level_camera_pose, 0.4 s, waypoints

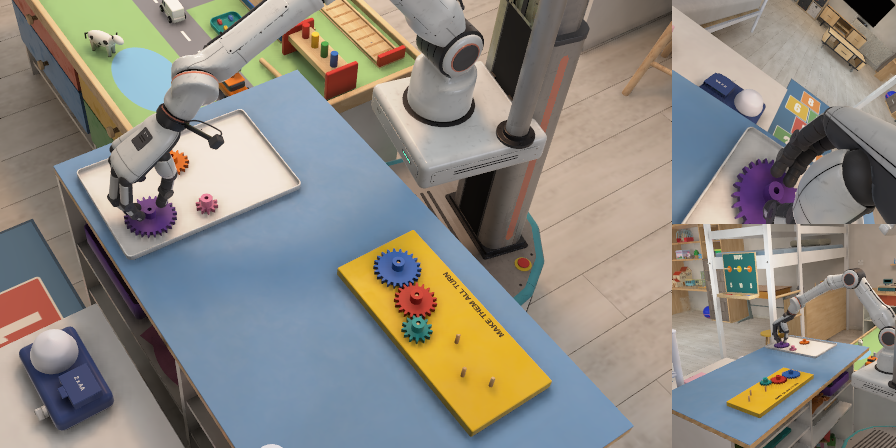R -301 1410 1217, 1 100 1, -85 1 -52, 28, tips 22 41 176, 33 91 178, 9 89 178, -14 57 94, -31 55 85. Camera 1455, 4 77 64, 100 -5 0
R425852554501600501415501448028t500500500i500500500m500500500r500500500l500500500

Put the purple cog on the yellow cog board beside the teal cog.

R425854554501600501415501448017t500504500i500494500m500492500
